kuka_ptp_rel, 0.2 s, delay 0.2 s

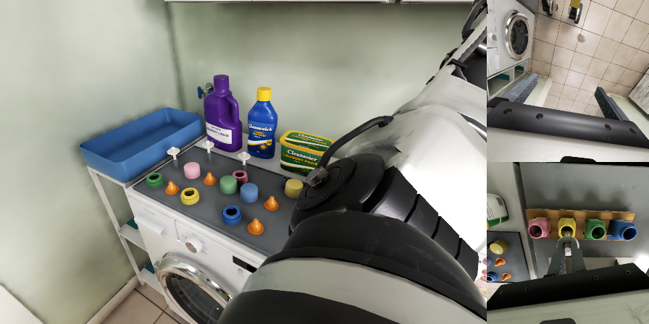R joints 38 127 -113 52 -20 69 -19, -100 -743 209, 0 0 -100, -98 -20 0, 13. L joints 152 29 -120 90 -39 97 -130, 379 140 451, 0 0 -100, 0 100 0, 110. Torso joints 473. Base. Head -63 34. Camera 80 -79 514, 37 -74 -56, -89 -45 0

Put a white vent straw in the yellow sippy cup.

R: PTP_REL {A1 2.58, A2 -1.88, A3 -2.84, A4 0.05, A5 0.05, A6 -2.54, A7 0.01}
R: GRIP(9.0)
